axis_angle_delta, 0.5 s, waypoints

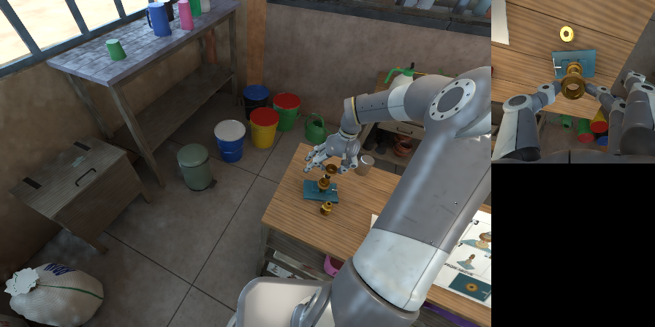R 607 -138 1018, 0 0 -100, 19 98 0, 42, tips 0 -34 175, 30 95 176, 0 31 177, -30 96 176. Base. Head 4 50. Camera 16 163 1723, 64 4 -77, 7 -100 0

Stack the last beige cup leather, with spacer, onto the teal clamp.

position: 0.0 0.3 -2.0; rotation: 0.16 0.26 0.95 1.2; gripper: 2.7; thumb: 0.0 3.1 -1.2; index: 0.0 0.0 0.0; middle: 0.0 -4.5 -2.0; ring: 0.0 0.0 0.0
base: 0.0 0.0 0.0
